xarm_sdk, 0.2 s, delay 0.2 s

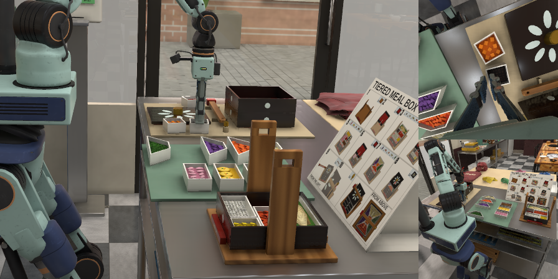R 454 255 62, -1 0 -100, 6 100 0, 11. Base. Camera 201 -1730 578, 14 95 -28, 99 -13 5
arm.set_servo_cartesian([454.2, 255.3, 61.9, -179.9, -0.3, 176.7])
arm.set_gripper_position(68)
base.move(0.0, 0.0, 0.0)

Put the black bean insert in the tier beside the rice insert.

arm.set_servo_cartesian([454.3, 255.3, 55.1, -179.9, -0.2, 176.6])
base.move(-0.1, -0.2, 0.0)
